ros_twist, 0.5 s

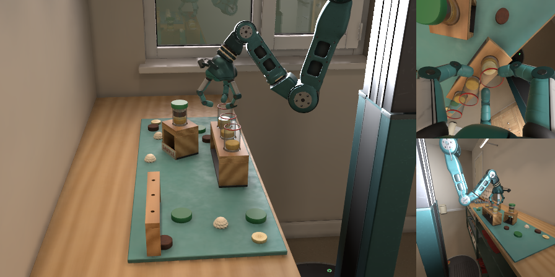R 397 -85 185, 0 0 -100, -99 -12 0, 49, tips 0 -33 137, 28 16 137, -28 16 137. Base. Camera 599 1333 703, -10 -91 -40, -99 11 0

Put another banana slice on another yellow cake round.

twist: {linear: {x: 0.072, y: 0.079, z: 0.050}, angular: {x: -0.12, y: -0.02, z: 0.63}}
gripper: {position: 0.052}
thumb: {thumb_x: 0.000, thumb_y: -0.002, thumb_z: 0.002}
index: {index_x: 0.002, index_y: 0.000, index_z: 0.002}
middle: {middle_x: -0.001, middle_y: 0.001, middle_z: 0.002}
cmd_vel: {linear: {x: 0.000, y: 0.000}, angular: {z: 0.000}}
